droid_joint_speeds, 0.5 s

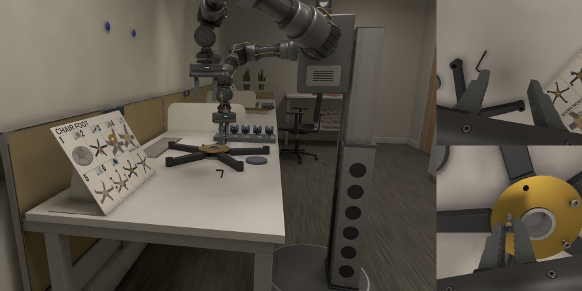R joints 90 14 -121 100 -59 -6 -127, 473 -129 104, 0 0 -100, 85 52 0, 12. L joints 121 40 -118 123 -71 16 107, 450 280 332, 0 0 -100, 89 46 0, 50. Torso joints 795. Base. Camera 142 1365 429, 23 -94 -24, -97 -24 0

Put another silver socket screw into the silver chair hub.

[0.02, -0.19, -0.03, -0.17, 0.03, 0.12, -0.50, 1.00, 0.00, 0.00, 0.00, 0.00, 0.00, 0.00, 0.00, 0.55, 0.000, 0.000, 0.000, 0.000]
